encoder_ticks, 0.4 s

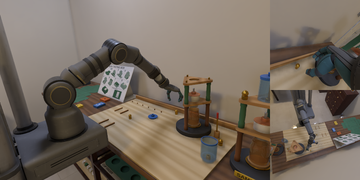R joints 12 56 22 71 -71 43 110, 671 -45 126, 21 13 -97, 52 -86 0, 41, tips 13 12 105, 18 66 106, 4 66 106. Torso joints 568. Base. Camera -94 -618 492, 60 74 -30, 76 -65 -8
2184,2689,2300,2853,1238,2532,3300,41,13,12,105,18,66,106,4,66,106,568,0,0,2048

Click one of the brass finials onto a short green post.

2157,2776,2257,2805,1193,2468,3369,41,13,11,105,18,66,105,4,66,105,568,0,0,2048
